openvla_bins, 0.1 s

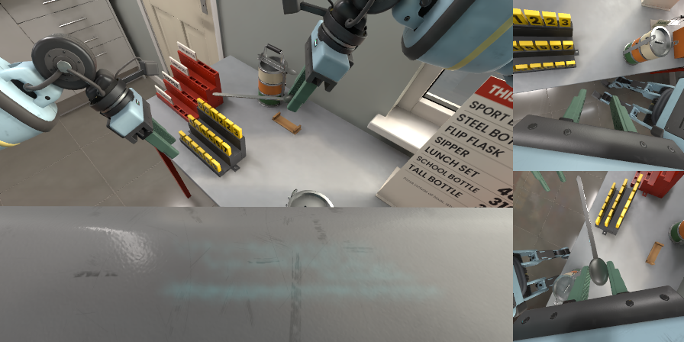R 76 -146 431, -38 47 80, 11 -83 54, 30. L -191 -56 474, 45 53 72, 40 61 -69, 44. Base. Camera 622, 0 -54 -84

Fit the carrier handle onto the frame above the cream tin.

128 128 128 128 128 128 2 128 128 128 128 128 128 102 128 129 125
